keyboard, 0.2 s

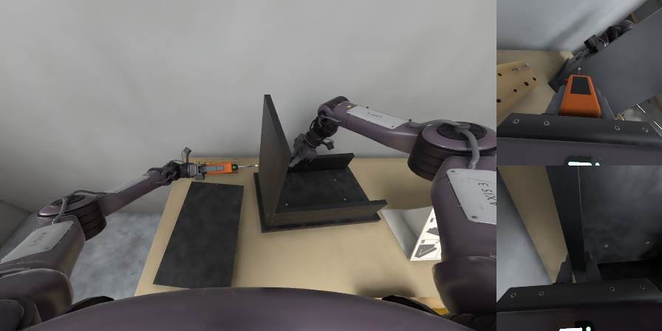R 190 555 481, -42 91 -3, 9 1 -100, 18. L -117 563 453, 100 0 9, 5 -77 -64, 42. Base. Head 0 50. Camera 1430, 0 77 64, 100 0 0

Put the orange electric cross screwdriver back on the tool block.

R> r4 z18 L> a17 r3 s17 e1 x10
